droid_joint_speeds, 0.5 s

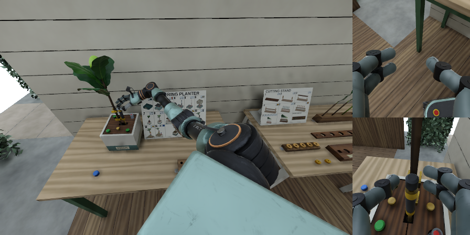R joints 44 31 48 87 -69 11, 729 -373 1123, 66 65 -37, 72 -69 7, 32, tips 0 -25 145, 12 24 147, -12 24 147. L joints -57 10 137 1 -29 88, 308 242 955, 78 -6 -63, -17 -98 -11, 42, tips 0 30 146, 12 -29 147, -12 -29 146. Torso joints 833. Base. Head -56 43. Camera 98 -69 1601, 41 -60 -69, -83 -56 0

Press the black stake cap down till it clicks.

[0.06, -0.01, -0.23, 0.22, -0.04, -0.14, 0.74, 0.000, 0.000, 0.000, 0.000, 0.000, 0.000, 0.000, 0.000, 0.000, 0.00, 0.00, 0.00, 0.00, 0.00, 0.00, 0.67, 0.000, 0.000, 0.000, 0.000, 0.000, 0.000, 0.000, 0.000, 0.000, 0.000, 0.000, 0.000, 0.000, 0.00, 0.00]
